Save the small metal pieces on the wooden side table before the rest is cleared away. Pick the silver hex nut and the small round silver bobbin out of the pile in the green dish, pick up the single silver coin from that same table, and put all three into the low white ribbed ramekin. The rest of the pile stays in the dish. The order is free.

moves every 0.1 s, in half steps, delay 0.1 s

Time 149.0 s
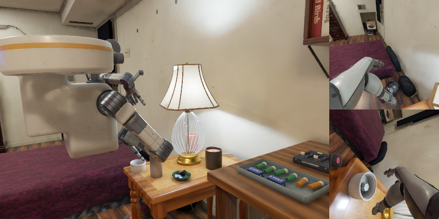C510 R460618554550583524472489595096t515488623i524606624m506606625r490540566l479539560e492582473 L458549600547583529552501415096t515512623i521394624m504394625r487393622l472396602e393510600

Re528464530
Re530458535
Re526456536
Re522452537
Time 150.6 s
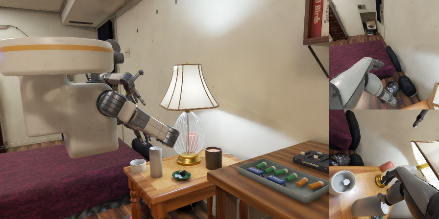C510 R472594540536593505543479588023t515527625i524564625m506566625r490540566l479539560e502567483 L458549600547583529552501415096t515512623i521394624m504394625r487393622l472396602e393510600

R523488476505530510500t500501500m500499500e542372539
R532484468506540515500t501505498i500495499m500495499l500500499e530382525
R535482463506548519500t500502500i500499500m500498500l501500500e523406506
R536480461508550520500t501508498i499496499m500496499r500500499l500500499e520428490
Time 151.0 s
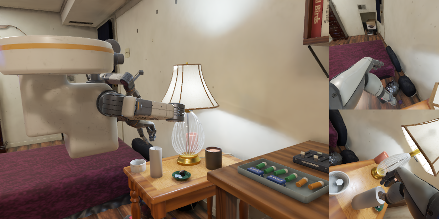C510 R478590533526597500570481568016t515531624i524561625m506563625r490540566l479539559e509543488 L458549601547583529552501415096t515512623i521394624m504394625r487393622l472396602e393510600

R547488461508548520500t499499501i500502501m500500501r500500501l500500501e523442468
R565504463508546520500i500502500e526448446
R581520466509546518500t499497501r500500501e530454428
R594530466509546518500e526476414
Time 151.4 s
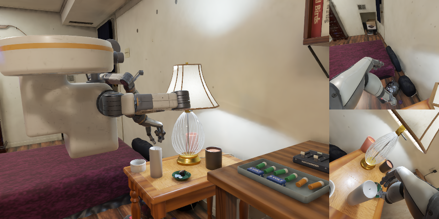C510 R490591525514599500589487543017t515531624i523563625m506563626r490540566l478539560e515531477 L458549600547583529552501415096t515512623i521394624m504394625r487393622l472396602e393510600

R595538466507542517500e522504408
R590548469506538515500e513522418
R571562475506530513500e506534439
R548584482504520508500e499554466
